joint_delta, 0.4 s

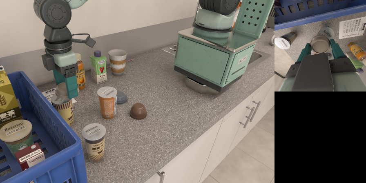R joints 11 60 5 64 -5 56 -6, 616 -128 152, -1 0 -100, 0 -100 0, 69. Camera 809 387 492, -57 -60 -56, -75 66 5

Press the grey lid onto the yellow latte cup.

R515569500366499562476492
